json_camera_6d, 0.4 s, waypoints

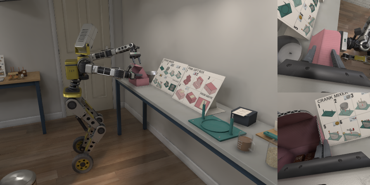R 22 -177 2240, 93 -1 38, 36 31 -88, 2. L -14 -304 2296, 27 90 -33, -91 13 -39, 50. Base. Camera 632, -1 -95 -31
{"right": {"position": [0.022, -0.177, 2.240], "rotation": [0.110, -0.950, -0.293, 0.361, 0.313, -0.878], "gripper": 0.002}, "left": {"position": [-0.014, -0.304, 2.296], "rotation": [0.306, -0.410, -0.859, -0.912, 0.134, -0.389], "gripper": 0.050}, "base": [0.000, 0.000, 0.000]}

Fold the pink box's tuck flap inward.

{"right": {"position": [0.023, -0.177, 2.240], "rotation": [0.126, -0.946, -0.297, 0.358, 0.323, -0.876], "gripper": 0.000}, "left": {"position": [-0.014, -0.276, 2.305], "rotation": [0.311, -0.404, -0.860, -0.910, 0.135, -0.392], "gripper": 0.051}, "base": [0.000, 0.000, 0.000]}
